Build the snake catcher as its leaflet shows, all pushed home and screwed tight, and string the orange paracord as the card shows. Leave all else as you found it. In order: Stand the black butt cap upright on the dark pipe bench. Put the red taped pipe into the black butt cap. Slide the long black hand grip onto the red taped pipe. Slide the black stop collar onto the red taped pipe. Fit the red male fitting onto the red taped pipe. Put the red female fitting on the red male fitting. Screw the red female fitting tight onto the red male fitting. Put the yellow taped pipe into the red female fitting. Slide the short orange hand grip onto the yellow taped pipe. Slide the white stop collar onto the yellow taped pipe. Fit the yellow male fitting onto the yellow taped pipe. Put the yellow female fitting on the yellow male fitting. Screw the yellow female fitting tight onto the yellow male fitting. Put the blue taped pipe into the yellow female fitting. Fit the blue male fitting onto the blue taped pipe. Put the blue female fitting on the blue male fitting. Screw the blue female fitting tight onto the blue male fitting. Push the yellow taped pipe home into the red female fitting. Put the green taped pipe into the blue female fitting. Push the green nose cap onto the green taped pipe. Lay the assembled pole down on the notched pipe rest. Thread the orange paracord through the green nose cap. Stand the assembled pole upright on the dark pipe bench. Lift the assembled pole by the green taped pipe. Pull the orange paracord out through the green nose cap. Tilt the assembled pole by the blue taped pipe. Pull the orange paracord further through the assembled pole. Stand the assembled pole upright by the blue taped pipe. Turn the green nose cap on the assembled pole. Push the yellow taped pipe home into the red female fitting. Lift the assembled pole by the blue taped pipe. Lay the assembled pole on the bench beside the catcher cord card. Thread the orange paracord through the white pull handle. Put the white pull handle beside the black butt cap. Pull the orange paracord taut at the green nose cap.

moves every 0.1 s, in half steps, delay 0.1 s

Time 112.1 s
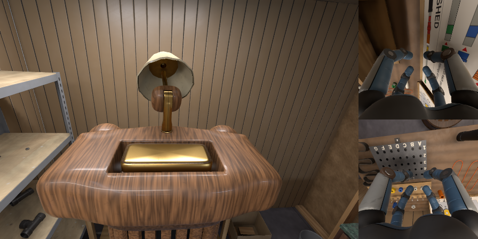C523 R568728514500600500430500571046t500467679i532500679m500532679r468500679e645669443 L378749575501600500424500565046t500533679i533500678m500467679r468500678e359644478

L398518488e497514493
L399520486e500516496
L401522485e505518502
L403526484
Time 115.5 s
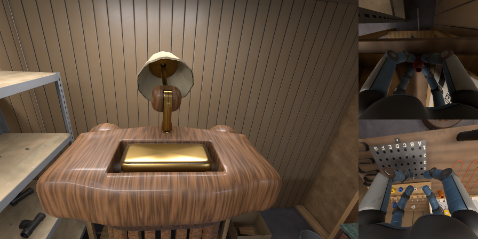C523 R568728514500600500430500571046t500467679i532500679m500532679r468500679e645668443 L335776564500600500424500565023t500523675i522500674m500480673r479500674e360661472

Lm500527482r529501481
L501496497
hold
Lr529502481
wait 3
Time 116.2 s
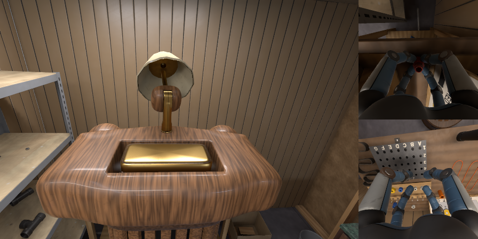C523 R568728514500600500430500571046t500467679i532500679m500532679r468500679e645668443 L335776564500600500424500565022t500522675i521500674m500481673r480500674e361661472

hold
L501480502
L504460509t500478486m500526483r529502481
L514438516
L533428520
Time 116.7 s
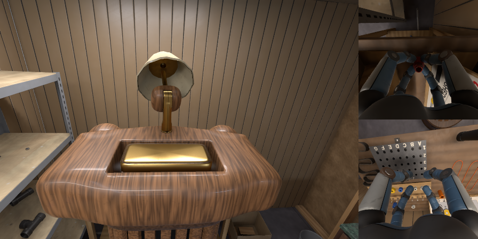C523 R568728514500600500430500571046t500467679i532500679m500532679r468500679e645668443 L336769566500600500424500565022t500522675i521500674m500481673r480500674e358657472

L562438521e493464514
L590458515
L602468512
L602468512
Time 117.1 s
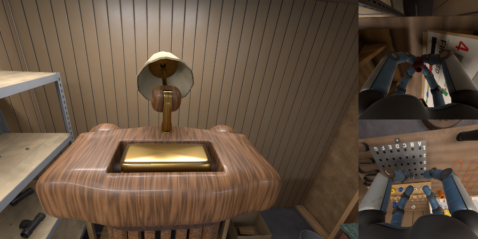C523 R568728514500600500430500571046t500467679i532500679m500532679r468500679e645669443 L351759570499600500424499565022t500522675i521500674m500481673r480500674e355651472

L601470510e516484526
L601470510m501526483r529503481
L602470512
L603472511
